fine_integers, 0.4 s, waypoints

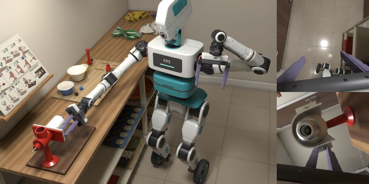R 853 -219 174, 97 25 -2, -14 48 -86, 26. L 297 345 323, 30 0 -96, 48 -86 15, 128. Base. Camera 1633 874 1264, -66 -49 -56, -56 83 -7
85264,-21870,17447,-9763,12947,-6184,2602,29693,34506,32263,29271,7930,4432,12800,0,0,0

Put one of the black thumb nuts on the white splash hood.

78125,-24808,19738,-10461,12951,-6594,3829,29654,34476,32286,29273,7930,4441,12800,-12,-1,-1
